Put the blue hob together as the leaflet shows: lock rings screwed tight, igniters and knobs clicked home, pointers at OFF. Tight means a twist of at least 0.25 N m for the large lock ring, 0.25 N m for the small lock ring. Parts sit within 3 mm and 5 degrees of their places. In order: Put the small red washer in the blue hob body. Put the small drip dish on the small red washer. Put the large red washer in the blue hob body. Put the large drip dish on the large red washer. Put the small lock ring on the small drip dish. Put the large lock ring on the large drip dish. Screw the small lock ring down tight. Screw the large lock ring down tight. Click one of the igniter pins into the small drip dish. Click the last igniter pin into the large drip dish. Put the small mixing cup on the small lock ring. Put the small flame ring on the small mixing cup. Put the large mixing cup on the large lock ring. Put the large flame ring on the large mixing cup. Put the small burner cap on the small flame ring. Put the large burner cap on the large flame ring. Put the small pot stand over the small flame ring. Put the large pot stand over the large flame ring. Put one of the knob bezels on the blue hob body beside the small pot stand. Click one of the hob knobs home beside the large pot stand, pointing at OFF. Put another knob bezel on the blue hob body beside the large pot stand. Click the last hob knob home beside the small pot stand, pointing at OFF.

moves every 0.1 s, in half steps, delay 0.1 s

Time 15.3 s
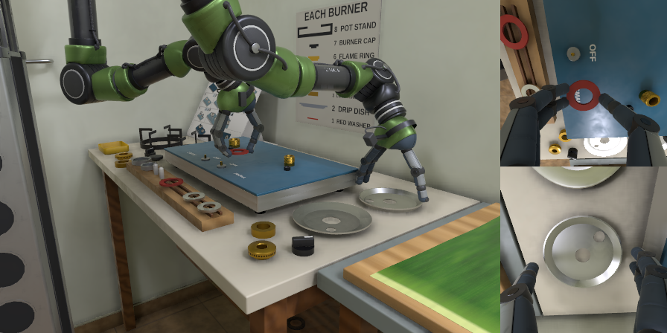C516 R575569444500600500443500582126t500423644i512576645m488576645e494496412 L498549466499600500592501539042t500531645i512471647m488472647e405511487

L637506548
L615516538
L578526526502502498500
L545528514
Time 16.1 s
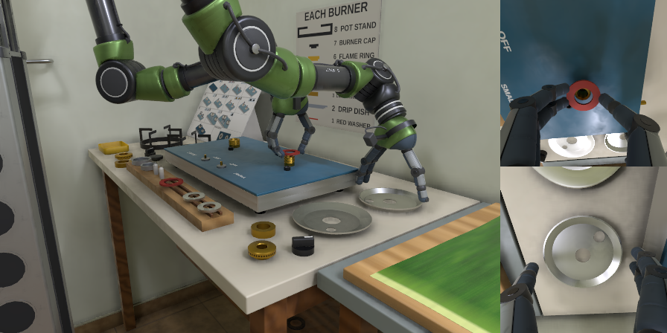C516 R575569444500600500443500582126t500423644i512576645m488576645e493496412 L523554474500600500594500534042t500531645i512471647m488472647e422510483

hold
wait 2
L496498499
hold
L493500497
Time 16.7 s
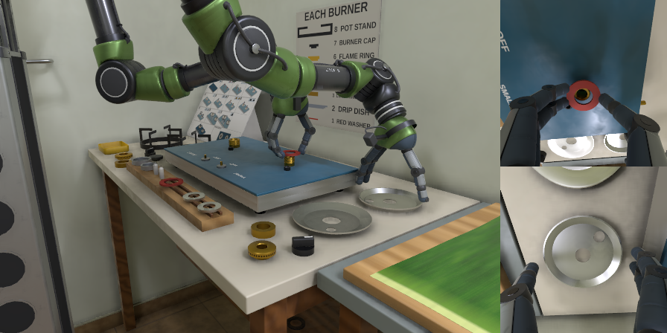C516 R575569444500600500443500582126t500423644i512576645m488576645e493496412 L523554474500600500594500535042t500531645i512471647m488472647e422510483

L495506497
L496510499
L498512498
L498514500
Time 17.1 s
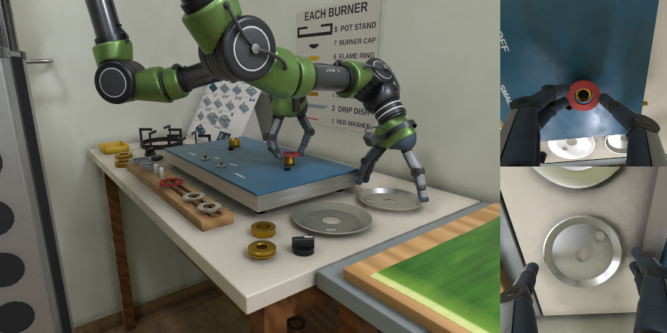C516 R575569444500600500443500582126t500423644i512576645m488576645e493496412 L523555474500600500594500535042t500531645i512471647m488472647e422510484

L498514500
L498514500
L498514500
L498514498
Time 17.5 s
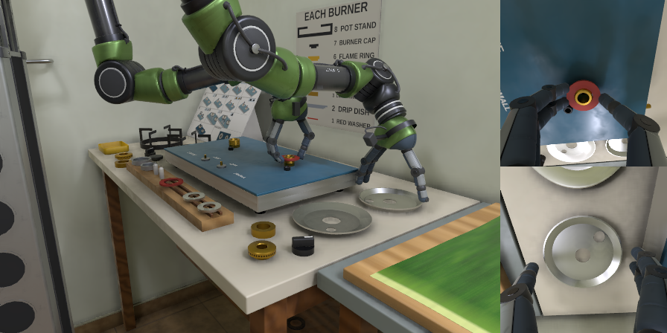C516 R575569444500600500443500582126t500423644i512576645m488576645e493496412 L523557474500600500594500535042t500531645i512471647m488472647e421510484

L498514498
L498512498
hold
hold
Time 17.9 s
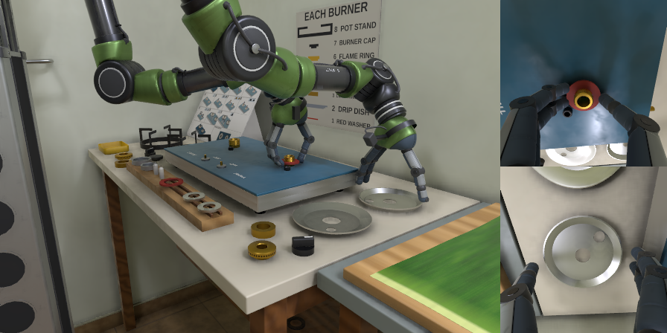C516 R575569444500600500443500582126t500423644i512576645m488576645e493496412 L523560474500600500594500535042t500531645i512471647m488472647e421510484

hold
R498512498 Lt500494499i500505499m500504499
R499524496 L498498500t500498500i500502500m500501500
R499532496 Lt500501500i500499500m500499500
R500530498t500504501i500497501m500497501 L498492500t500502500i500498500m500498500
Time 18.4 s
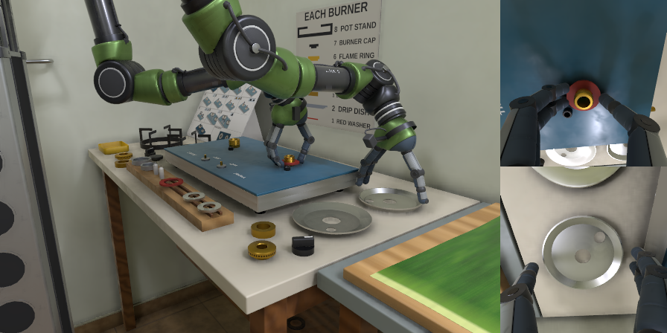C516 R575570443500600500443500582126t500423644i512576645m488576645e494496412 L523560474500600500594500535043t500531645i512471646m488472646e421510484

R498522498t500505501i500496501m500496501 L498476500t500503500i500496500m500496500
Rt500505501 L492458499t500500499i500499500m500499500
Rt500501500i500494500m500494500 L473444497t500504500i500495500m500494500
Rt500503501i500497501m500497501 L448440495500498500500t500505500i500493500m500493500
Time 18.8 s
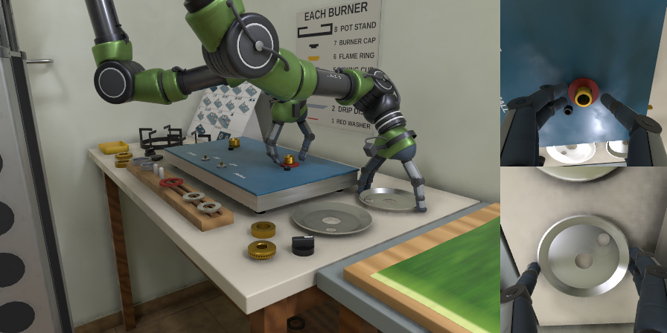C516 R575574443500600500443500582126t500427645i512573646m488573646e495495413 L522556474500600500594500535048t500534645i512469647m488469647e421510484

Rt500509503i500494502m500494502 L411448492498496500500t500505500
Rt500516505i500490504m500491504 L378462490498492502500t500503500
R498488500t500517505i500489504m500489504 L353476486500486502500
R496474501t500517504i500488503m500488503 L339488487500482502500
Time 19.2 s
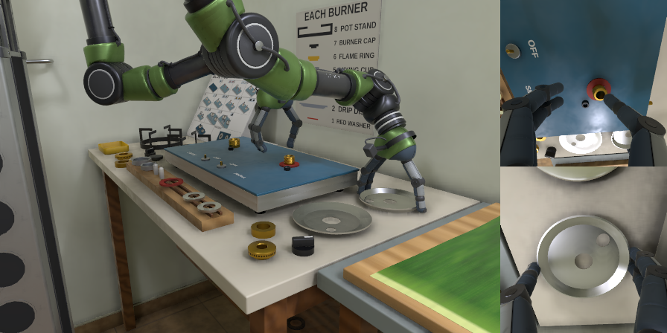C516 R575574443500600500443500582126t500427645i512572646m488571646e495495413 L512549473500600500593500536059t500539645i512462647m488462647e412511485

R496448501i500487503 L335496488500478500500
R494424503 L333500488500476500500
R482406511502496498500t500515504 L333506486500476500500
R463400521502490498500 L333512486500478502500
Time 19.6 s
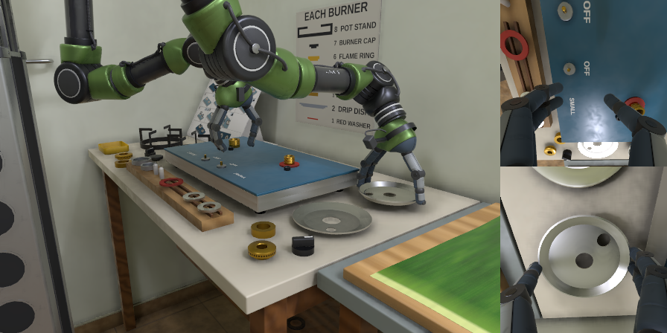C516 R575568443500600500443500582126t500429646i512572646m488572646e493496412 L487548471500600500589500546060t500539645i512462647m488462647e392510492

R443412531500478500500 L339528487500482502500
R430426539500466500500 L350542489500486502500
R426446542500452500500 L379560492500490500500
R426460542500442500500 L410568496
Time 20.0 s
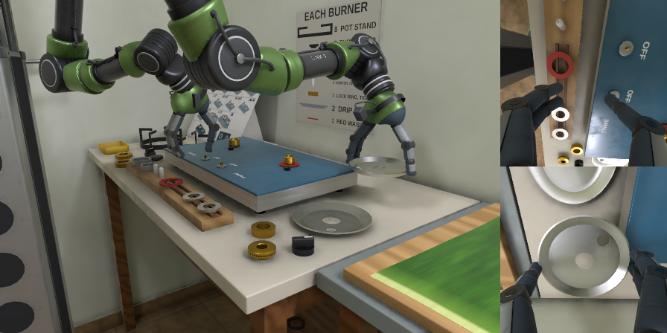C516 R568554447501600500436500577126t500429646i512572646m488571646e486500410 L462551469500600500583500555060t500539645i512462647m488462647e377503508

R430472539500434500500 L445564498
R434480537500432502500 L471550497
R435484534500428500500 L485532497
R437488534500428500500
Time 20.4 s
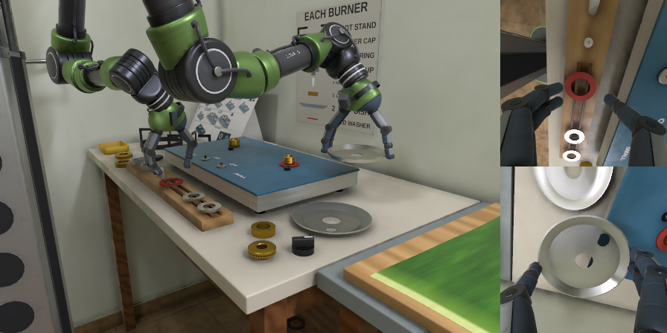C516 R557549454500600500415500552126t500429646i512572646m488571646e477504407 L451561468501600500582499557060t500539645i512462647m488462647e375499519

R439490534500426500500
R439492534500426500500
R439494536500426500500 L500500498
R437494536502428500500
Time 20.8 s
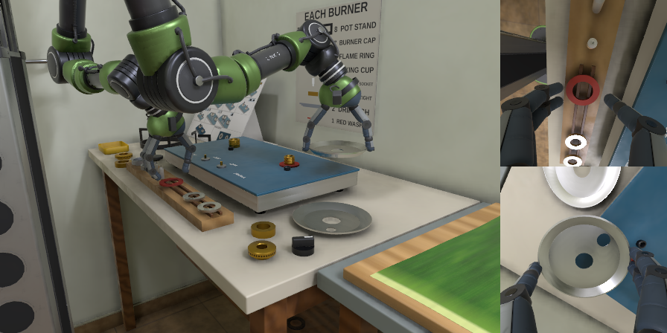C516 R548548460500600500401500515126t500429646i512572646m488571646e469507403 L450563468500600500582500557060t500539645i512462647m488462647e376499520

R435496536502428500500
R432498537502430502500
R428500540500434500500
R422502543500440500500
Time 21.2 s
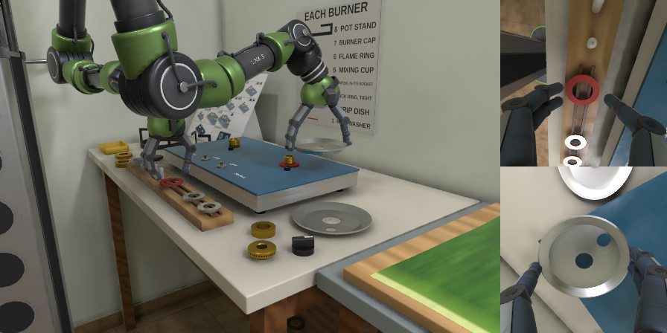C516 R538547466500600500403500476126t500429646i512572646m488571646e463509399 L450563468500600500582500557060t500539645i512462647m488462647e376499519

R424510542500452500500
R430518539502466502500
R448524528
R468526516
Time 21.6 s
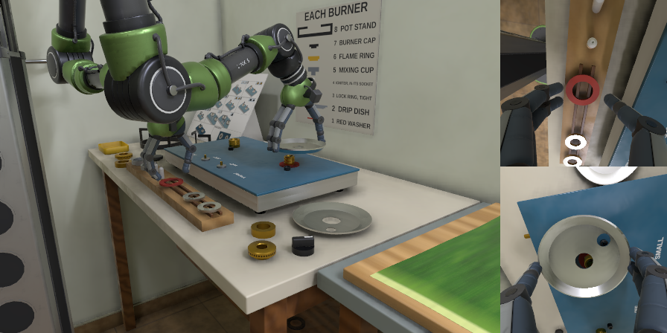C516 R527549472500600500413500450126t500429646i512572646m488571646e459510397 L450563468500600500582500557060t500539645i512462647m488462647e376499519

R483520507
hold
hold
hold
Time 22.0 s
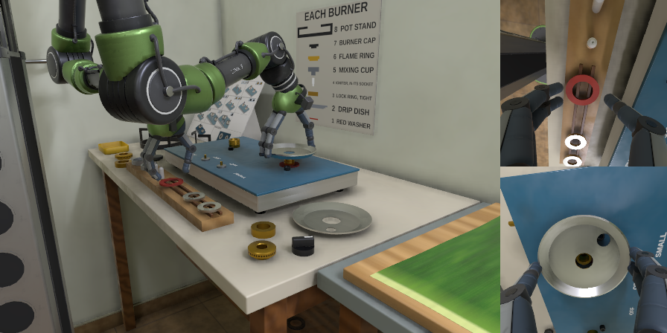C516 R523552475499600500415500447126t500429646i512572646m488571646e458510396 L450563468500600500582500557060t500539645i512462647m488462647e376499519

hold
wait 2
L500512498
L499524496
L499530496
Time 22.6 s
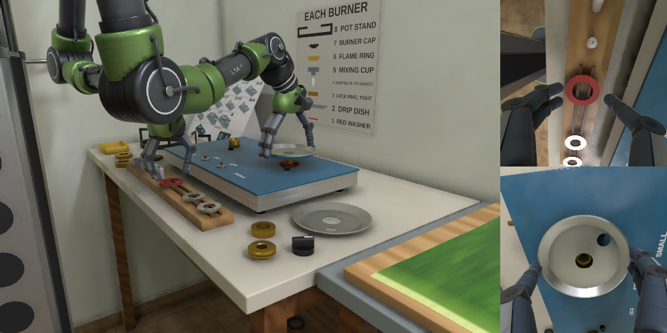C516 R523552475499600501415500447126t500429646i512572646m488571646e458510396 L450564468500600500582500557060t500539645i512462647m488462647e376499519

L497528496t500496500i500504500m500504500
L498520498t500495500i500505500m500505500
L498512498t500495500i500505500m500505500
Lt500495500i500505500m500505500
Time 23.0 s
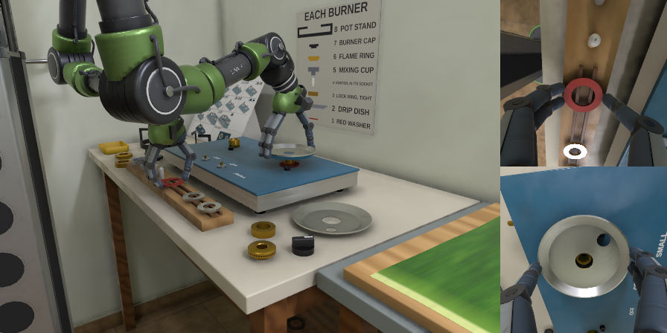C516 R523552475499600501415500447126t500429646i512572646m488571646e458510396 L450568468500600500582500557053t500536645i512465647m488465647e376500519

Lt500499500i500501500m500501500
Lt500496500i500503500m500503500
L500498500t500492499i500506499m500505499
L500482502t500491498i500507499m500507499
L503460506500498502500
L512434522500496500500t500491499i500508499m500508499
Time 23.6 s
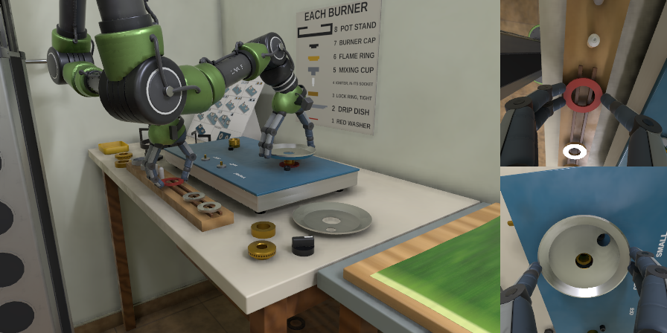C516 R523552475499600501415500447126t500429646i512572646m488571646e458510396 L450567468500600500582500557050t500534645i512466647m488467647e376500519

L524418542500490500500
L540418572500474500500
L551428592500456500500
L558444605502438500500
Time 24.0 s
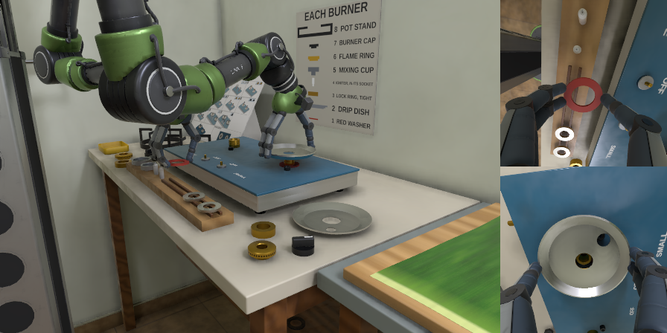C516 R523552475499600501415500447126t500429646i512572646m488571646e458510396 L454556475500600499577501563050t500534646i512467647m488467647e370499514

L560460607502426500500
L560474607502416500500
L558484603502408500500
L557490601502406500500
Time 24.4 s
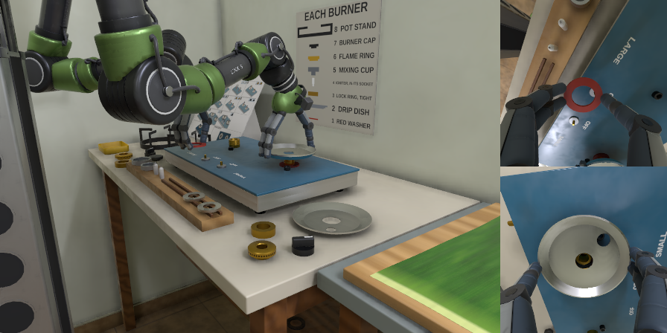C516 R523552475499600501415500447126t500429646i512572646m488571646e458510396 L464549492500600499548501588050t500534646i512467647m488467647e370503495

L557494599502404500500
L557496601502404502500
L558498603502406502500
L561498609502414502500
